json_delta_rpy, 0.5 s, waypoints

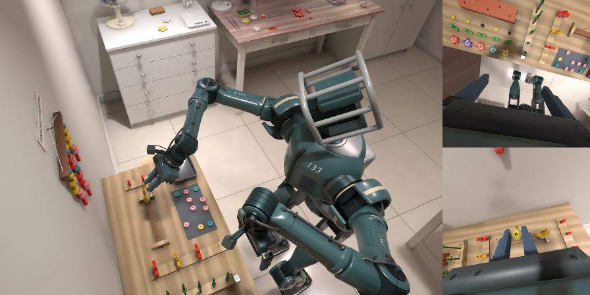R 611 -172 254, 71 -1 -71, -2 -100 -1, 22. L 416 206 369, 0 0 -100, 0 -100 0, 110. Base. Camera 633 484 1165, -27 -59 -76, -91 40 0

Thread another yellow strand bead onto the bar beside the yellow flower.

{"right": {"position": {"x": 22.3, "y": -2.2, "z": -3.6}, "grip": 0.14}, "left": {"position": {"x": 0.3, "y": 0.0, "z": -0.2}}, "base": {"forward": -0.2, "left": 0.1, "turn_left": 0.0}}
